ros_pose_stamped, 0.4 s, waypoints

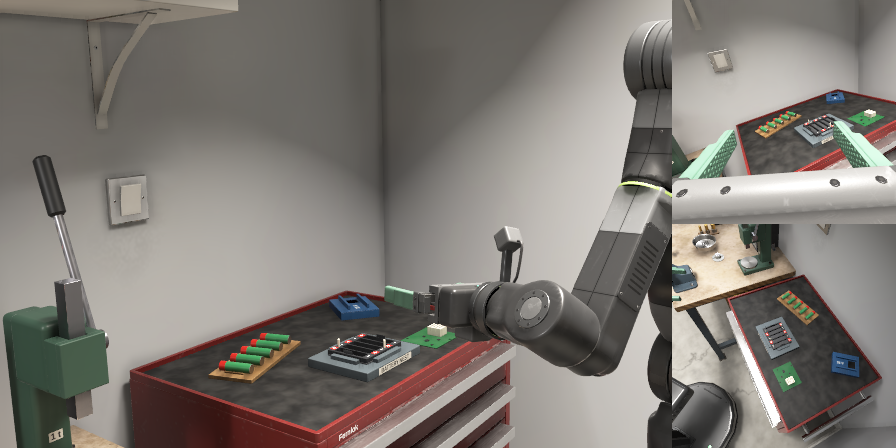R 444 -1 232, 52 -85 -7, -85 -51 -11, 110. Base. Camera 539 951 492, 3 -99 -17, -100 -3 -3
pose: {position: {x: 0.4439, y: -0.0006, z: 0.2315}, orientation: {x: 0.615, y: -0.395, z: 0.612, w: 0.301}}
gripper: {position: 0.1100}
base: {forward: 0.0000, left: 0.0000, turn_left: 0.000}

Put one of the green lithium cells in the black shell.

pose: {position: {x: 0.4449, y: 0.0010, z: 0.2311}, orientation: {x: 0.616, y: -0.395, z: 0.612, w: 0.302}}
base: {forward: 0.0359, left: 0.0474, turn_left: -0.168}
